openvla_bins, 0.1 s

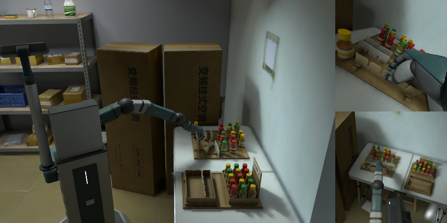R 206 185 2043, 11 77 63, 99 -10 -5, 8, tips 15 35 125, 21 58 126, 4 59 125. Base. Camera 1063, -2 -91 -41

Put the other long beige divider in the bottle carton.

128 128 128 128 128 128 0 128 128 128 128 127 128 128 127 128 128 128 128
